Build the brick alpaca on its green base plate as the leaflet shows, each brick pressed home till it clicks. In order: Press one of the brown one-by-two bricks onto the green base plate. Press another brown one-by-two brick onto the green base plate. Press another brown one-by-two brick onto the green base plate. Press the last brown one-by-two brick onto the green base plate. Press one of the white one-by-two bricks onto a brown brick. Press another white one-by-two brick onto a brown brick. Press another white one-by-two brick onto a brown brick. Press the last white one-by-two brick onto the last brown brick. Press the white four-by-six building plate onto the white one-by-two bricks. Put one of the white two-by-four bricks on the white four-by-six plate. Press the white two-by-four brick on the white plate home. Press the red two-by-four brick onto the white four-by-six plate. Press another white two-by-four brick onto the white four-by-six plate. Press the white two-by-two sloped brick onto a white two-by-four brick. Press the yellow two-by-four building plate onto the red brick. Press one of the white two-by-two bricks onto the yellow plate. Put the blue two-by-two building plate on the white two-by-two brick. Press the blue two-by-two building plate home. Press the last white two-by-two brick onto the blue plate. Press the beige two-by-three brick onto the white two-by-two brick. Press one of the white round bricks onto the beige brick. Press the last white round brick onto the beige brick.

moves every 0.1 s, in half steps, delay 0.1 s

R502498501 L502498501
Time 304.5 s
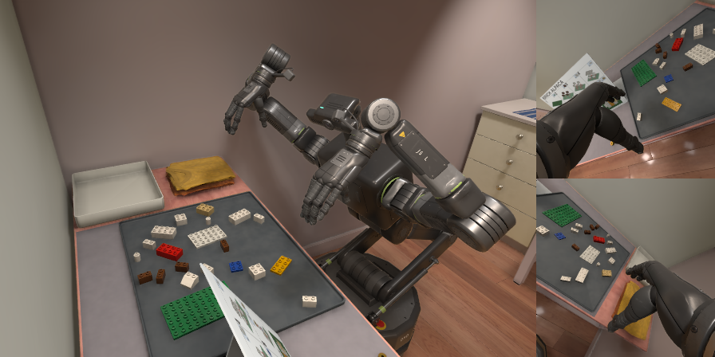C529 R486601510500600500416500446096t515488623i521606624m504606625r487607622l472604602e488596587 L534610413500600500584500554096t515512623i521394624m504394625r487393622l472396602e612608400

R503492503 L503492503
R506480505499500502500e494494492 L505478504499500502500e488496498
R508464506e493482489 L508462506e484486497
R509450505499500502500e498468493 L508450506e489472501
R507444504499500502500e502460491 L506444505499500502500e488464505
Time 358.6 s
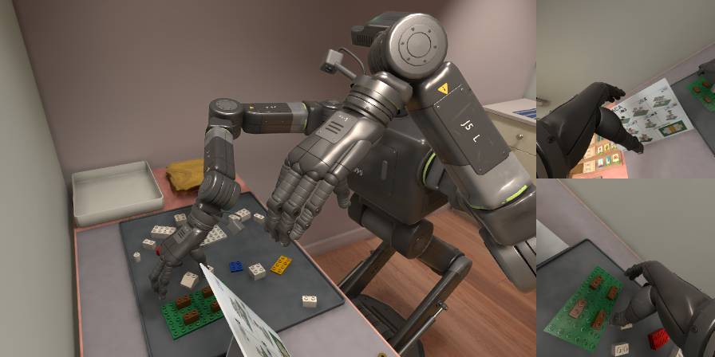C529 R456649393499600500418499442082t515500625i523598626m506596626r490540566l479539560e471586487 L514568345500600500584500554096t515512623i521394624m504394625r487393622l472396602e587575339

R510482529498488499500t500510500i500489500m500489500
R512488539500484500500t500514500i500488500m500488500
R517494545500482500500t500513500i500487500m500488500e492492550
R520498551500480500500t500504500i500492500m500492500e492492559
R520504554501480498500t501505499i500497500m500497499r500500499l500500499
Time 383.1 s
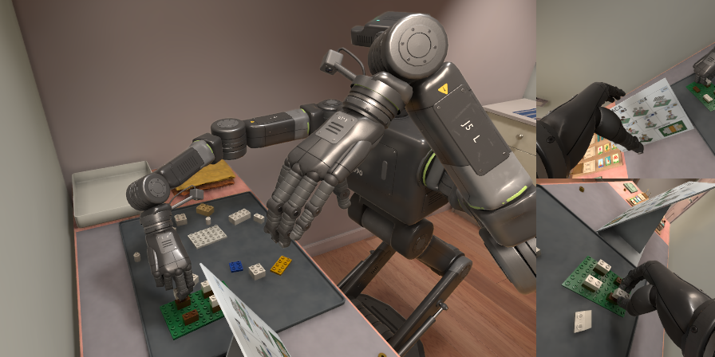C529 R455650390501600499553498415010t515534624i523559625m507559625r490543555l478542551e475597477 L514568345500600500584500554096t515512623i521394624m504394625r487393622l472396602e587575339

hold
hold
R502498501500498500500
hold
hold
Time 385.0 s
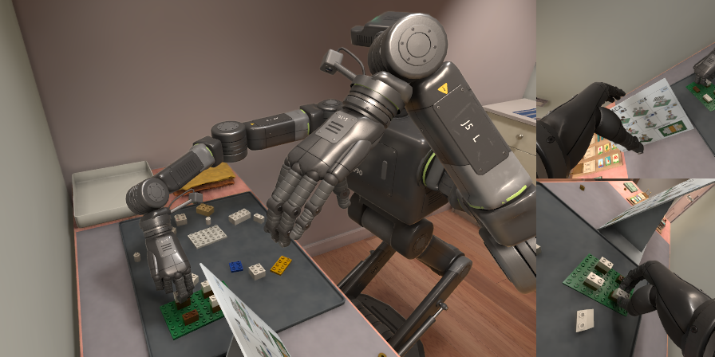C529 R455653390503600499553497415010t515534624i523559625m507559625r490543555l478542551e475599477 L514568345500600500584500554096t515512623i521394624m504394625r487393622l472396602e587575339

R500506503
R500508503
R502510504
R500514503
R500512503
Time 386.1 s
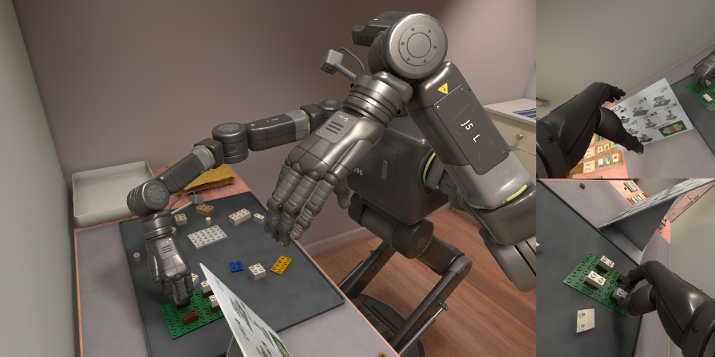C529 R455654390503600499553497415011t515534624i524559625m507559625r490543555l478542551e475600476 L514568345500600500584500554096t515512623i521394624m504394625r487393622l472396602e587575339

R502498504t500499500i500501500
R502498504t500499500i499502500m500502500
R502496504t500498500i500502500m500502500
R500486503t500496500i500504500m500504500
R502472504
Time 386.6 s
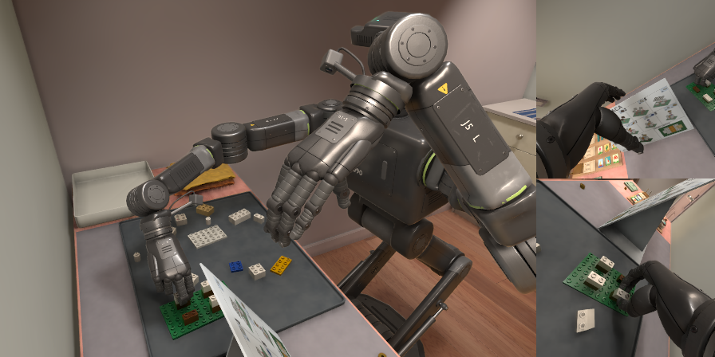C529 R455653390503600499553498415017t515530624i523562625m507563625r490543555l478542551e475599477 L514568345500600500584500554096t515512623i521394624m504394625r487393622l472396602e587575339

R507460516i500503500r500498504l500498503e490474521
R511458530500498500500r500499503l500499503
R514476543r500498506l500499503
R514500548500496500500m499501500r500499503l501498505
R512514542r500497504l501498505
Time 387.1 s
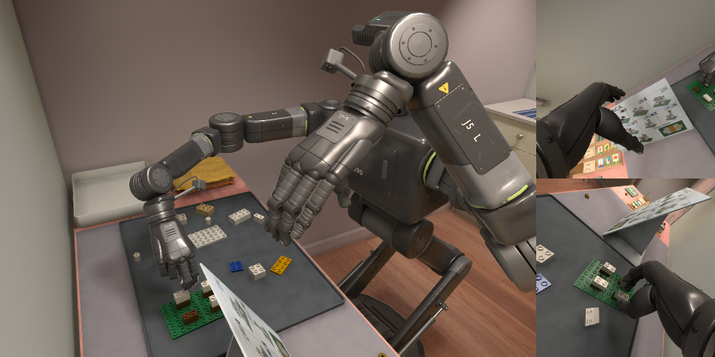C529 R457647396502600499553498415022t515528624i523565625m507565625r490541560l478541554e472595484 L515567345500600500584500554096t515512623i521394624m504394625r487393622l472396602e587574339

R509514526r500498503
R507508514r500499503
Rl500500502
Rr500500502
Rr500501502
hold
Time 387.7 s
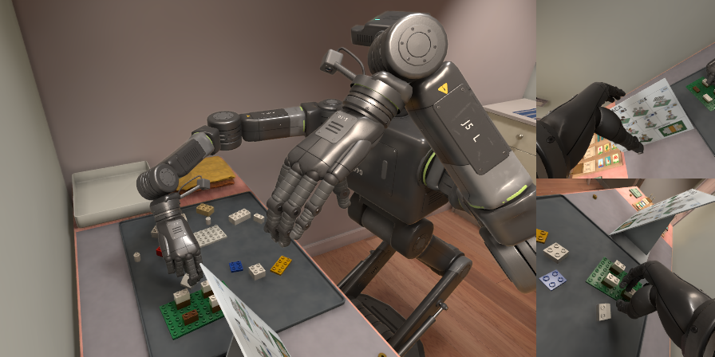C529 R458650401502600499554498416023t515528624i523565625m506566625r490540566l478539560e470596491 L514567345500600500584500554096t515512623i521394624m504394625r487393622l472396602e587575339

Rt500499501i500502501m500499500
Rt500490502i499512503m499493496
Rt500477502i497526502m499482478
Rt500468500i496533499m500480462
Rt500471497i493528495m500485460
Rt500480496i495516496m501495475
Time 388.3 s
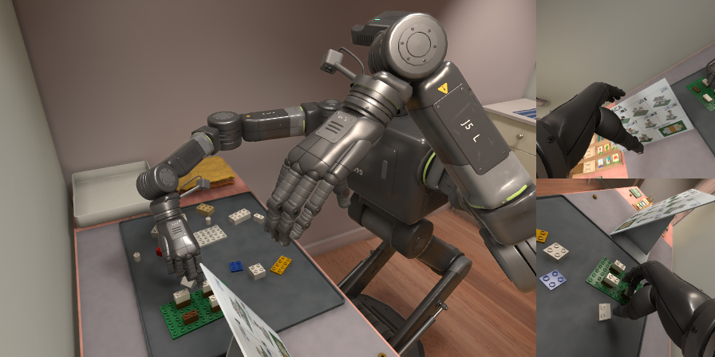C529 R458650401502600499554498416054t515502626i520595627m505545595r490540566l478539560e470596491 L514567345500600500584500554096t515512623i521394624m504394625r487393622l472396602e587575339

Ri496506498m501499489
Rm501500495
Rm500500495
hold
hold
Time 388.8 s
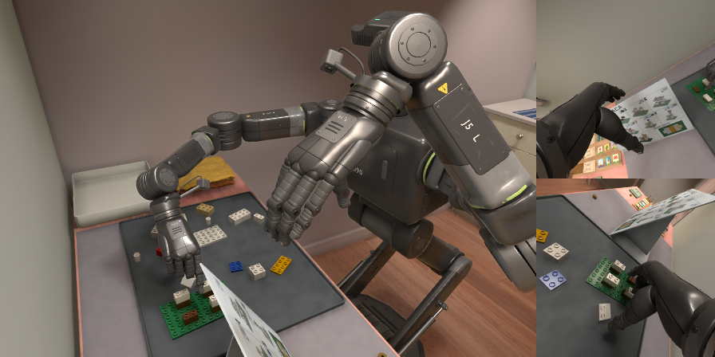C529 R458650401502600499554498416071t515488623i515604624m506543576r490540566l478539560e470596491 L514567345500600500584500554096t515512623i521394624m504394625r487393622l472396602e587575339

hold
R504484511t500509502i499496501
R506472524500498500500t500515501i499491501
R516466553500496500500t500516501i500488501e491478558
R527472580500494500500t500512500i500492499
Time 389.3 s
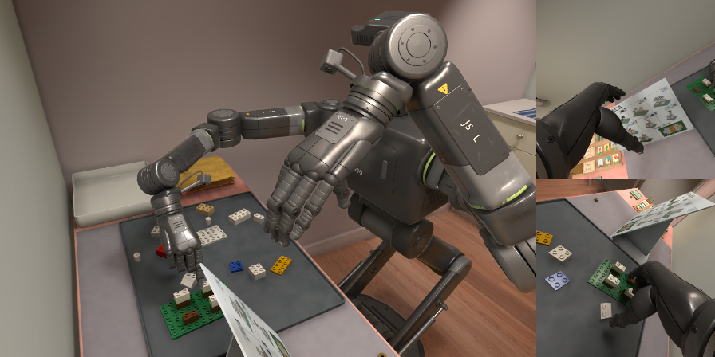C529 R459646405502600499555498417052t515501624i515594627m506543574r490540566l478539560e469594496 L514568344500600500584500554096t515512623i521394624m504394625r487393622l472396602e587575339

R533480604500494500500t500511500
R537486612500494500500t500513500i500495499
R537492615500492500500t500511500i500490500e507494610
R539496613500492500500t500504500i500487500e515494609
R537500612500492500500t500502500i500490500e522498605
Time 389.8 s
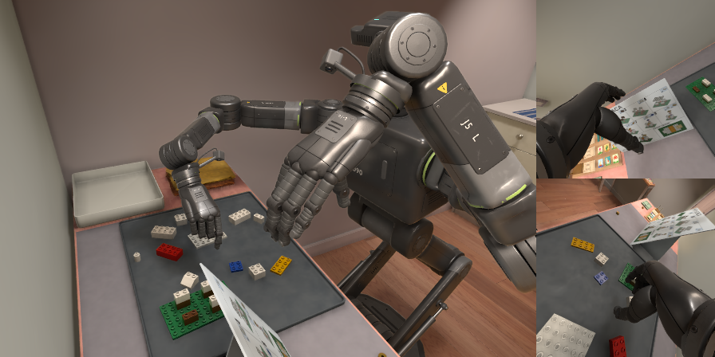C529 R466643429501600499560498420032t515516624i515583625m506543574r490540566l478539560e468592519 L514567345500600500584500554096t515512623i521394624m504394625r487393622l472396602e587575339

R539504613503492500500t500502500
R537508615503492500500i501497500l500500499
R537510612502494501500t501512498i501488498m500500498r500500498l501500498
R537514612500494500500t501500500i500498500m500501500r499500500l501500500
R538518607501492498500t500498500i499502500
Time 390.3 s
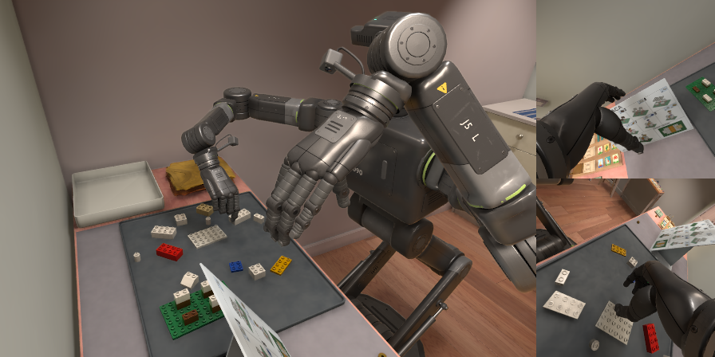C529 R474645457500600499564499423019t515522624i516570625m506543573r490540565l479539559e476593545 L514567345500600500584500554096t515512623i521394624m504394625r487393622l472396602e587575339

R533524595501492498500r500500501l500500501
R527528577502494501500i500503500m500500501
R517530551502496501500
R511528527
R504518511
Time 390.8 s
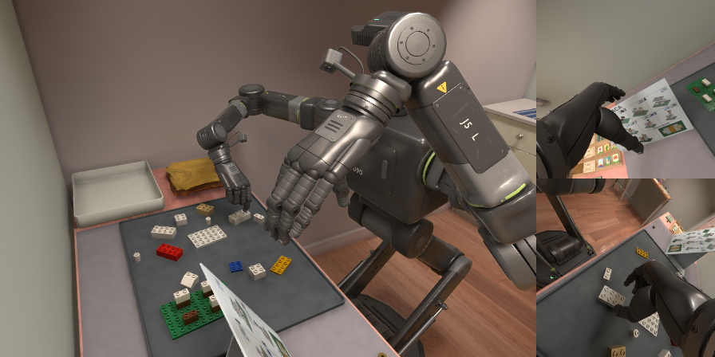C529 R480652477500600500568500427027t515518624i515576625m506544574r490540566l479539560e488595564 L514567345500600500584500554096t515512623i521394624m504394625r487393622l472396602e587575339

hold
hold
R503496500
hold
hold
hold
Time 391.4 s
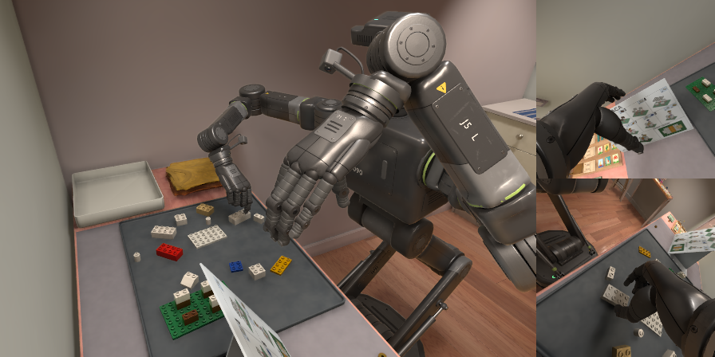C529 R481653477500600500568500427027t515518624i515576625m506544574r490540566l479539560e488595564 L514567345500600500584500554096t515512623i521394624m504394625r487393622l472396602e587575339

hold
hold
R503498497
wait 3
R501510498
R503522497
R503528497e494500492
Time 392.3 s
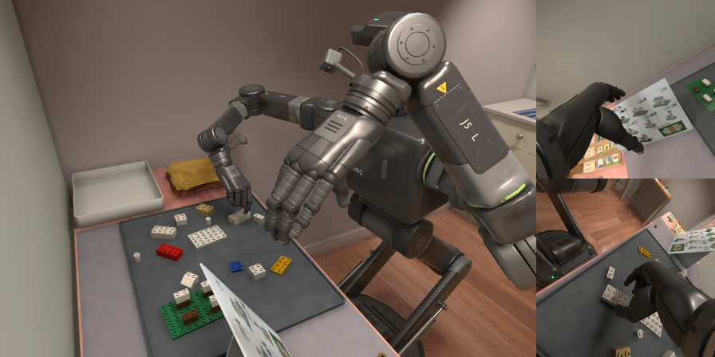C529 R481655477500600500568500427027t515518624i515576625m506544574r490540566l479539560e487595563 L514567345500600500584500554096t515512623i521394624m504394625r487393622l472396602e587575339

R501526498
R501518498
R503514500500498500500
hold
R502502501
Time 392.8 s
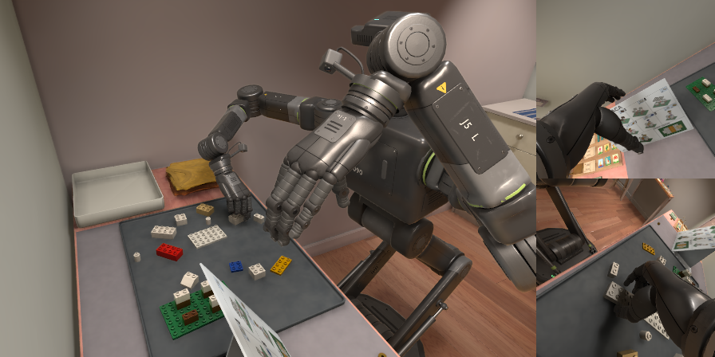C529 R481660476500600500568500427027t515518624i515576625m506544574r490540566l479539560e487596562 L514567345500600500584500554096t515512623i521394624m504394625r487393622l472396602e587575339

hold
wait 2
Rt500505500i500496500
hold
Rt500505500
Rt500504500i500496500
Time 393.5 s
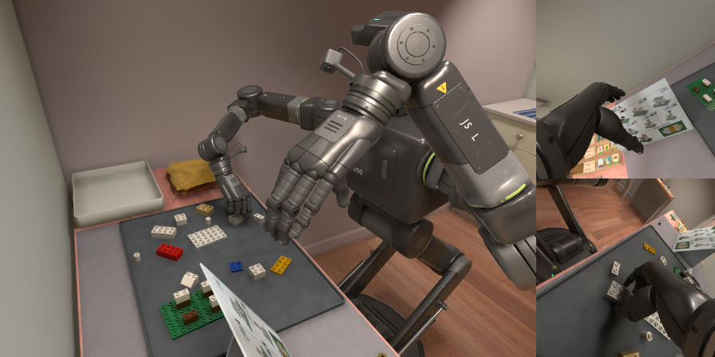C529 R481660476500600500569500427021t515522624i515573625m506544574r490540566l479539560e487596562 L514567345500600500584500554096t515512623i521394624m504394625r487393622l472396602e587575339

Rt500504500
Ri500496500
Rt500504500i500496500
Rt500499500i499500500
Rt500504499i500496499m500500499r500500499l500500499
Rt501509498i501491498m500500497r500500497l500500497
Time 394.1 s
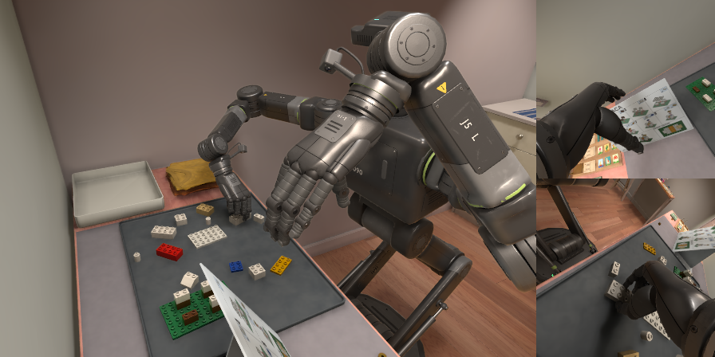C529 R481660476500600500569500427017t515525624i515570625m506544574r490540566l479539560e487596562 L514567345500600500584500554096t515512623i521394624m504394625r487393622l472396602e587575339

Rt501513497i502488497l501500497
Rm500500497r500500497
Rt501512497i501488497m500500497r500500497l501501497
Rm500500497
Rm500500497r500500497
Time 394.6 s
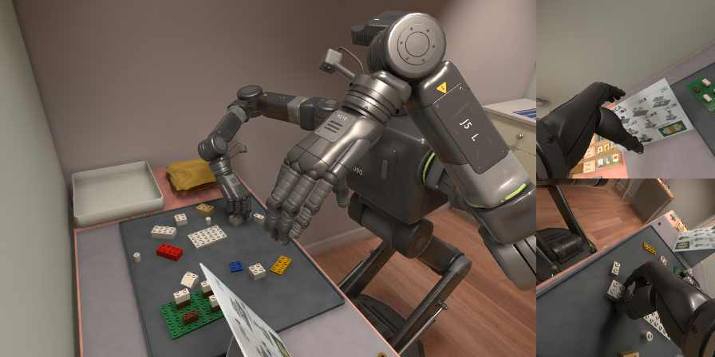C529 R481660476500600500569500427014t515526624i516568625m506544570r490540562l479539556e487596562 L514567345500600500584500554096t515512623i521394624m504394625r487393622l472396602e587575339

Rm500500497r500500497l500500498
hold
R503494500m500500497r500501497l500500498
R503480500
R504464495
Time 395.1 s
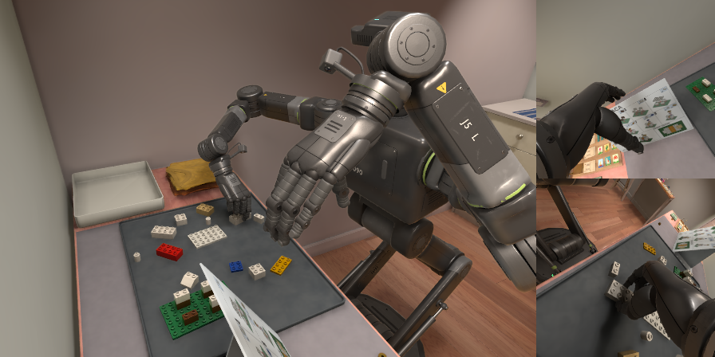C529 R481660476500600500569500427014t515526624i515568625m506544566r491540558l479540553e487596562 L514567345500600500584500554096t515512623i521394624m504394625r487393622l472396602e587575339

R517454473m500501498r499501499l500501499
R532454446
R544474422
R550496412500502500500t500512497r500502499l500501499e455500436
R547520419e457502433
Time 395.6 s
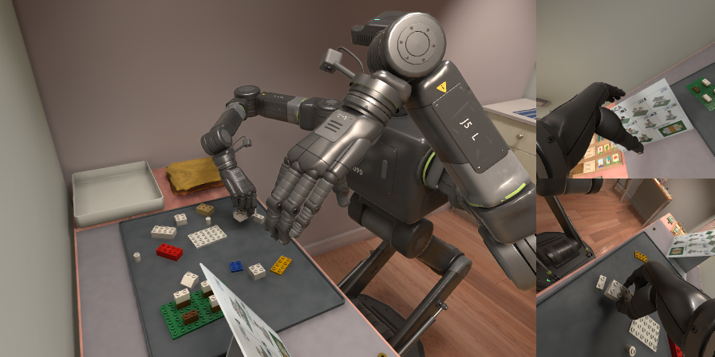C529 R487652465500600500569500427015t515526624i515568625m506545563r490542557l478541551e480595553 L514567345500600500584500554096t515512623i521394624m504394625r487393622l472396602e587575340

R536534439e468510445
R522538464
R513532485
R504520498
hold
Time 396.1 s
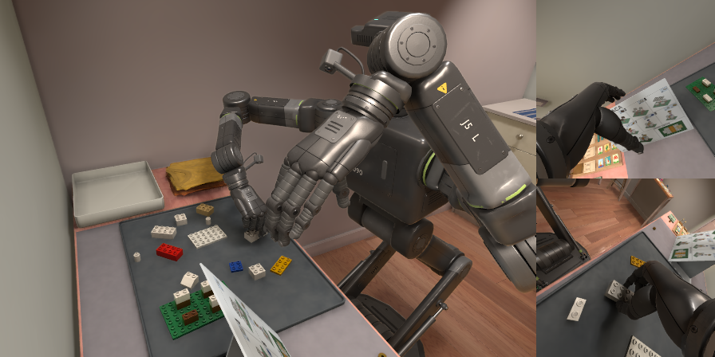C529 R494660454500600500568500427015t514527624i515568625m506545563r490543556l478542551e476597545 L514567345500600500584500554096t515512623i521394624m504394625r487393622l472396602e587575339

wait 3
Rt501506499i501494499
Rt500499500i500499500
Ri500501500
Rt500498500i500502500
Rt500499500i500502500
Rt500498500i500503500
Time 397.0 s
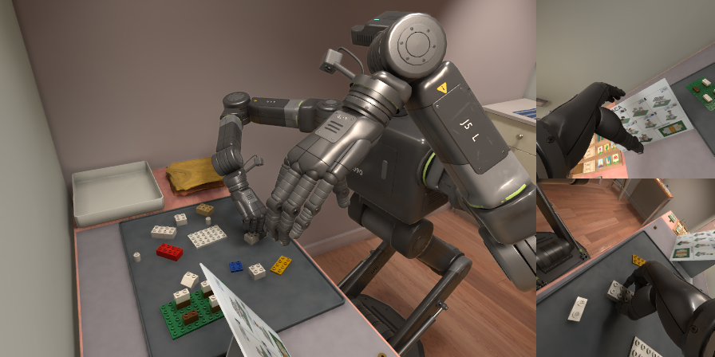C529 R494660454500600500568500427018t514524624i515570625m506545563r490543556l478542551e476598545 L514567345500600500584500554096t515512623i521394624m504394625r487393622l472396602e587575339

Rt500493500i500506500m500499504r500498504l500499503
Rm500498507r500499503
Ri500504500m500498508r500498507l501498506
Rt501497500m500500506r500500504l500499503
Ri500501500m500501504r500500504
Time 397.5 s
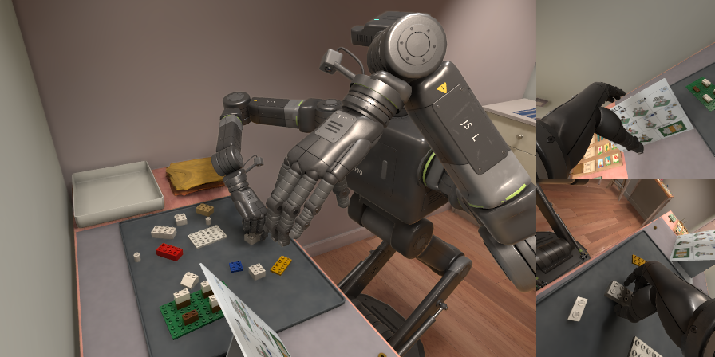C529 R494660454500600500568500427027t514518624i515576625m506543570r490541561l478540555e476598545 L514567345500600500584500554096t515512623i521394624m504394625r487393622l472396602e587575339

Rm500501503r500500502l500500502
Rr500500502
Rr500500502
Rr500500502l501500502
Rr500499501
Rr500499501
R503496500
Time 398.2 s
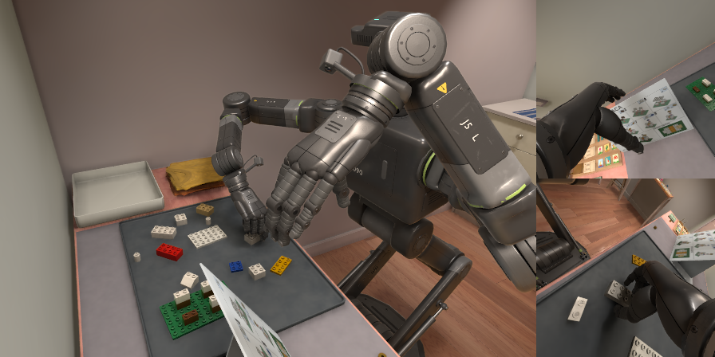C529 R494660454500600500568500427029t515517624i515577625m506544574r490541566l479539559e476598545 L514567345500600500584500554096t515512623i521394624m504394625r487393622l472396602e587575339

R503488500
R502478501
R500466500
R500458500
R502460501
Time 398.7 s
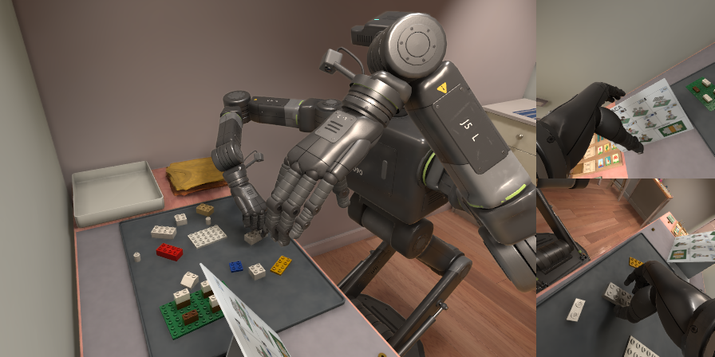C529 R494654454500600500568500427029t515517624i515577625m506544574r490540566l479540559e476596546 L514567345500600500584500554096t515512623i521394624m504394625r487393622l472396602e587575339

R502466501
R502480501
R502490501
hold
hold
hold
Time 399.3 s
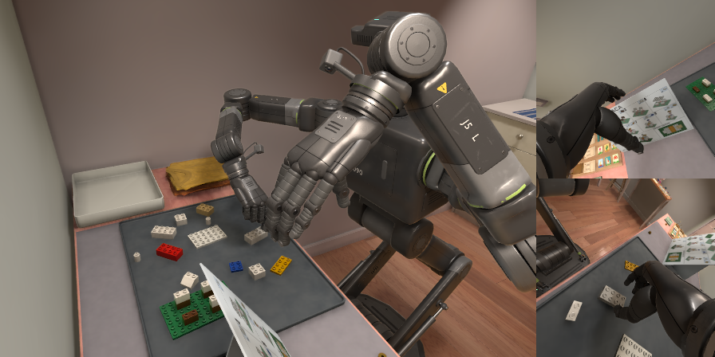C529 R494650454500600500568500427029t515517624i515577625m506544574r490540566l479540559e476594546 L514567345500600500584500554096t515512623i521394624m504394625r487393622l472396602e587575339

R503500515500496500500t500497500i500503500
R505500535500490500500
R510498560500486500500
R511496577500482500500
R512500583500480500500
R509508573500482500500
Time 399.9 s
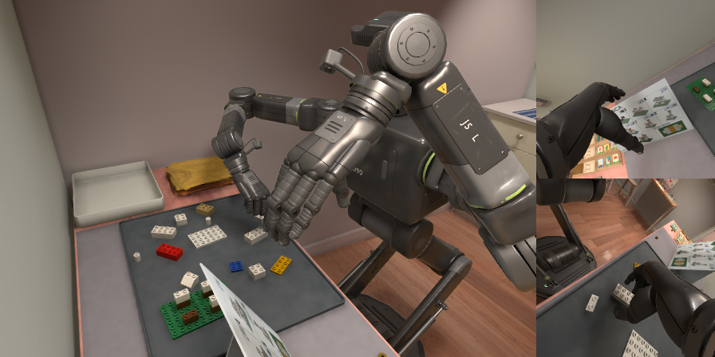C529 R495650464500600500574500433033t515514624i515580625m506544574r490540566l479540559e481595554 L514567345500600500584500554096t515512623i521394624m504394625r487393622l472396602e587575339

R507516548502486501500
R504520524502490501500
R502514510
hold
hold
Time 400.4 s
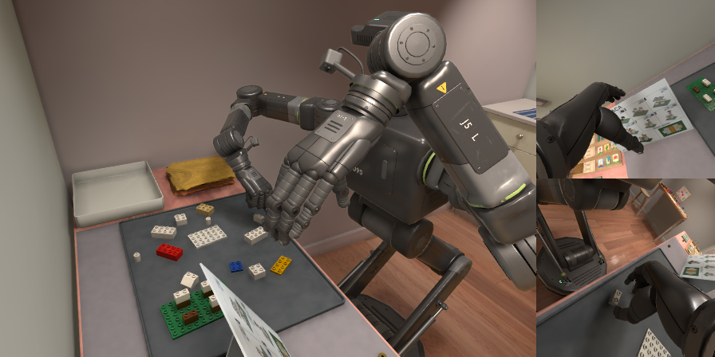C529 R496654475500600500581500442033t515514624i515580625m506544574r490540566l479540559e486595562 L514567345500600500584500554096t515512623i521394624m504394625r487393622l472396602e587575339

R503498500
hold
hold
hold
R501508498t500506500i500495500
R501518498e495496493
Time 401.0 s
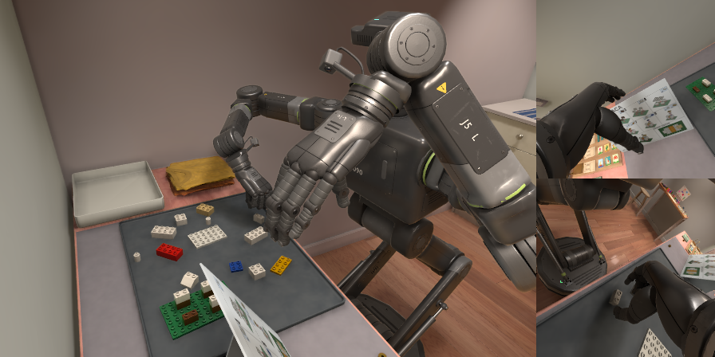C529 R496654475500600500581500441033t515514624i515580625m506544574r490540566l479540559e486595562 L514567345500600500584500554096t515512623i521394624m504394625r487393622l472396602e587575339

R500526500501500498500i500495500e494498492
R500524500t500504500i500495500e497506497
R503518500t500503500i500495500e498508499
R503510500t500503500i500495500
R502504501t500503500i500495500
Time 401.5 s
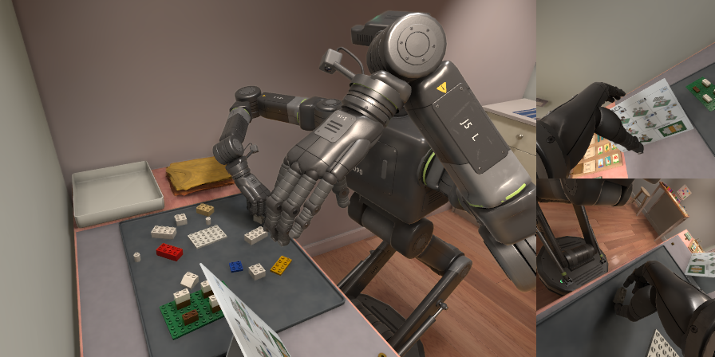C529 R496660475500600501581500441021t515521624i515571625m506544574r490540566l479540559e485596560 L514567345500600500584500554096t515512623i521394624m504394625r487393622l472396602e587575339

Rt500504500i500495500
Ri500495500
Rt500504500i500495500
Ri501496499
Rt500510498i501490497m500500498r500500498l500500498
Rt501516496i502484495m500500497r500500497
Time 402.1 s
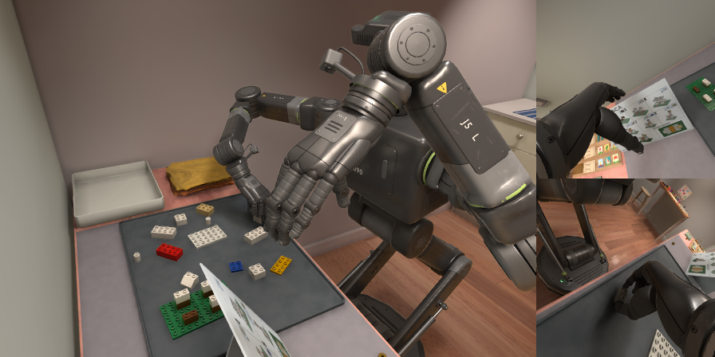C529 R496660475500600501581500441017t515524625i515567626m506544574r490540566l479540559e485596560 L514567345500600500584500554096t515512623i521394624m504394625r487393622l472396602e587575339

Rt501517495m500500497l501500497
Rt502518495i503483495m500500497r500500497
Rm500500497r500500497l501500498
Rm500500497l500500498
R501490498500504500500m500500497r500500497l500500498
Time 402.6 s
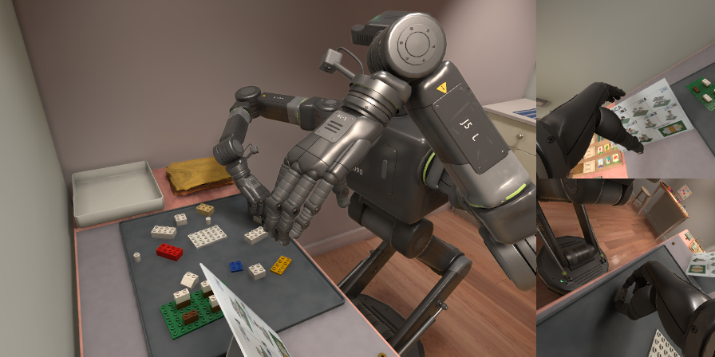C529 R496660475500600501581500441015t515525624i516566625m506544569r490540561l479540556e485596560 L514567345500600500584500554096t515512623i521394624m504394625r487393622l472396602e587575339

R499474494500510500500
R495460481499520502500m500500497r500500497l500501498
R487454463499530502500
R480456446500538500500m500500497r500501498l500501498
R477464437500540500500
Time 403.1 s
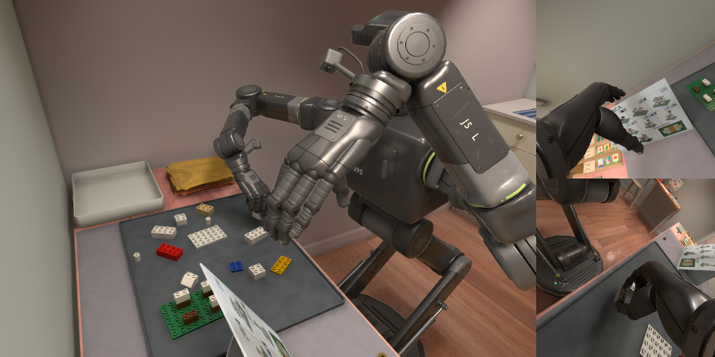C529 R494653470500600500571500429015t515525624i516566625m507544565r491540558l479541553e484594559 L514567345500600500584500554096t515512623i521394624m504394625r487393622l472396602e587575339

R476470433500542500500
R476476433500540500500m500501499r499501499l500501499e472486461
R474478431499540502500
R474482431499540502500
R475482430499542502500r500501499
